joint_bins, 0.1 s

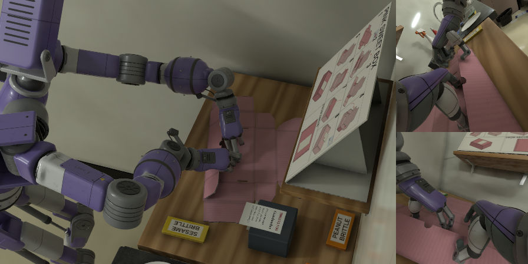R joints 118 43 -115 110 13 -53 125, 601 -91 888, 35 34 -87, 93 -21 29, 29, tips 16 17 107, 16 78 107, 6 43 74, -10 40 66. L joints 91 9 -46 50 75 -73 -72, 640 0 855, 19 -3 -98, 3 100 -3, 89, tips 8 5 124, 22 -100 126, 6 -99 125, -10 -41 62. Torso joints 395. Base. Camera 418 -1266 2304, 6 68 -73, 99 -13 -4

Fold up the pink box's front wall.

133 129 126 131 138 127 121 70 129 128 129 128 126 128 128 128 128 128 128 128 128 129 128 131 128 127 130 196 128 127 128 128 128 128 128 128 128 128 128 128 128 128 128 128
